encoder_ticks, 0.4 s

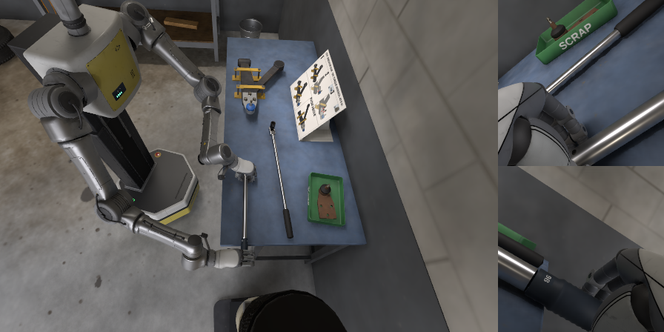R joints 21 31 2 66 92 -23 -59, 771 -440 -7, 64 22 -74, 74 9 67, 17, tips 16 34 132, 26 70 135, 6 65 135, -11 68 130. L joints 57 3 -74 69 17 -85 95, 671 -111 17, 2 2 -100, -96 -26 -2, 14, tips 16 -36 134, 24 -67 135, 6 -65 135, -11 -61 131. Torso joints 787. Base. Camera 746 -611 1025, -7 50 -87, 97 25 7
2283,2395,2065,2801,3093,1786,1379,17,16,34,132,26,70,135,6,65,135,-11,68,130,2697,2082,1206,2835,2236,1083,3133,14,16,-36,134,24,-67,135,6,-65,135,-11,-61,131,787,0,0,2048

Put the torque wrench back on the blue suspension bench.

2282,2396,2069,2799,3100,1780,1371,55,13,16,134,25,86,135,6,86,135,-11,86,132,2695,2081,1218,2844,2245,1073,3134,55,13,-14,133,25,-87,135,7,-85,135,-11,-83,131,787,0,0,2048
